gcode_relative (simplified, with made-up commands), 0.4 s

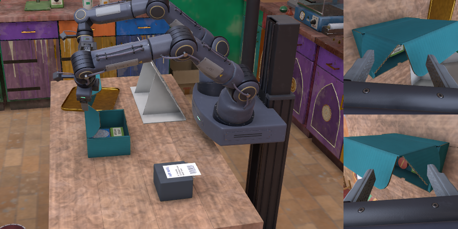R 621 -76 262, 0 65 -76, 16 -75 -64, 83. L 621 194 261, -1 -65 -76, -16 -75 64, 83. Base. Camera 596 1724 923, -16 -89 -44, -99 17 2

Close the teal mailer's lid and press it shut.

T1 G91 G1 X-6.1 Y19.1 Z-22.0 A0.7 B1.4 C-0.1 S57.5
T2 G91 G1 X-10.4 Y-19.7 Z-21.4 A-0.9 B1.3 C1.9 S58.5
